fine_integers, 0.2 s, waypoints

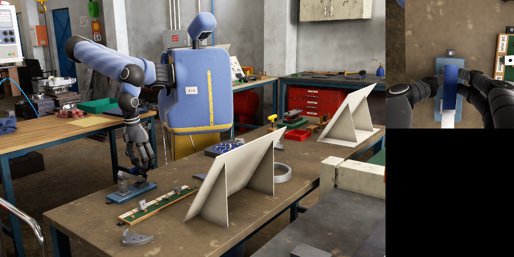R 823 -355 956, -9 10 -99, 78 62 0, 18, tips 0 -20 175, 15 21 177, -15 21 178. Base. Camera 2210 -332 1460, -96 13 -25, 14 99 -4
82251,-35481,95564,-13081,-27208,-822,1795,0,-1950,17541,1517,2100,17731,-1517,2091,17776,0,0,0

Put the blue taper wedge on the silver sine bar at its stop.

82172,-35478,95213,-13009,-27379,-809,342,0,135,16641,1517,428,17134,-1517,327,17155,3,3,5
